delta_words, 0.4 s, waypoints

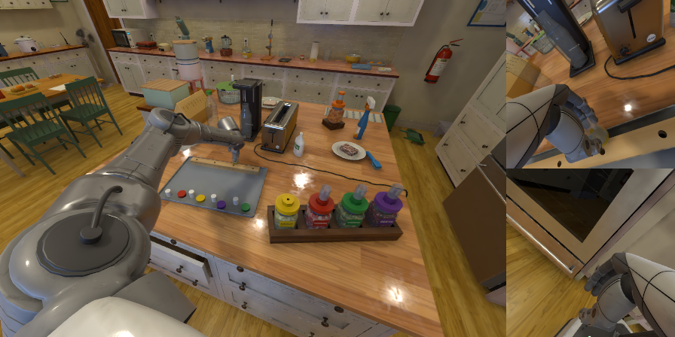R 219 1129 -329, 0 100 0, -23 0 -97, 30, tips 15 28 134, 25 74 135, 6 74 135, -11 74 131. L -92 619 828, -2 99 -12, -1 -12 -99, 25, tips 15 -29 134, 26 -71 135, 7 -71 135, -11 -43 69. Base. Head 35 40. Camera 1601, 0 65 76, 100 0 0

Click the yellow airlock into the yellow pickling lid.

R right 0 close 1t499500500i500500500m500500500 L up 1 close 15t502475492i498514496m500512495r500500496 B500500501
